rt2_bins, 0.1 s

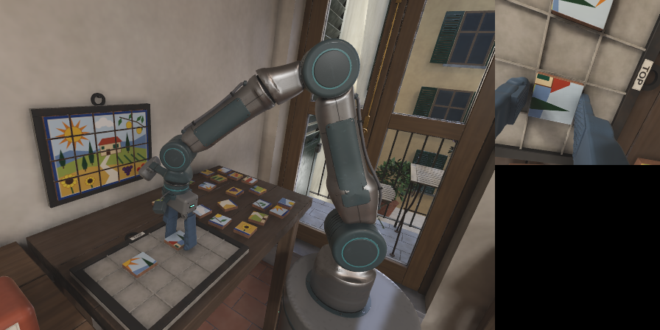R 471 184 888, 11 0 -99, 99 -4 11, 61. Base. Camera 27 610 1332, 44 -83 -35, -86 -50 10

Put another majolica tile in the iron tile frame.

0 128 128 131 128 128 128 58 128 128 128
